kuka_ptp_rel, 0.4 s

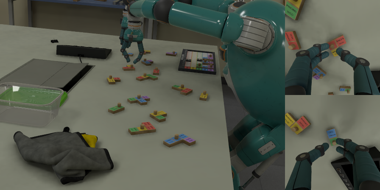R joints 111 69 -79 64 98 -88 -51, 638 -358 60, -2 1 -100, 33 94 0, 16, tips 0 -17 146, 12 16 147, -12 16 147. L joints 131 16 -93 53 -73 81 61, 565 -111 50, 0 1 -100, 100 -4 0, 16, tips 0 17 145, 12 -16 146, -12 -16 147. Torso joints 332. Base. Camera 270 1588 539, 13 -92 -36, -98 -16 7

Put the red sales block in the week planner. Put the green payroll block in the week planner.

R: PTP_REL {A1 -1.22, A2 -0.63, A3 0.12, A4 -0.65, A5 -0.45, A6 1.35, A7 0.36}
R: GRIP(16.9)
L: PTP_REL {A1 -0.02, A2 -0.04, A3 0.00, A4 -0.11, A5 0.01, A6 0.01, A7 -0.07}
